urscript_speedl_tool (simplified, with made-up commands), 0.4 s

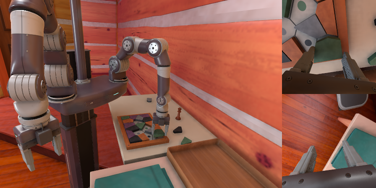R -269 363 349, -1 100 1, 60 0 80, 65. L 142 556 761, 0 100 0, 100 0 -8, 67. Base. Camera 614, 2 38 93, 100 -5 0

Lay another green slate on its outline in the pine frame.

right: speedl(in_tool([0.000, 0.000, 0.000, 0.00, 0.00, 0.00]), a=5)
right: rq_move(79)
left: speedl(in_tool([0.000, -0.004, 0.005, 0.00, 0.00, 0.00]), a=5)
left: rq_move(95)
set_base([0.000, 0.000, 0.000])
